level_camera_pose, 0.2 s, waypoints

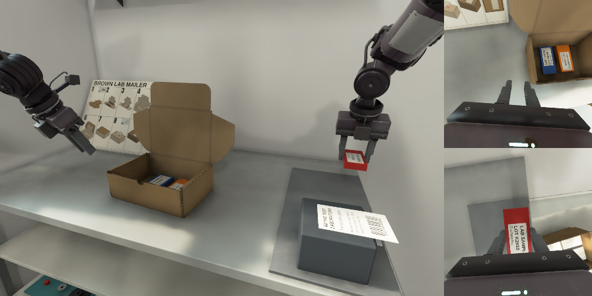R 354 239 617, 10 97 24, 93 0 -38, 51. L -346 208 593, 29 87 41, 82 0 -57, 26. Base. Camera 1123, 0 33 94, 100 0 0
R588560404510597524593500462051 L414552398529587541582500443026 B500500500

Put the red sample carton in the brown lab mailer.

R586560404510597524592500462046
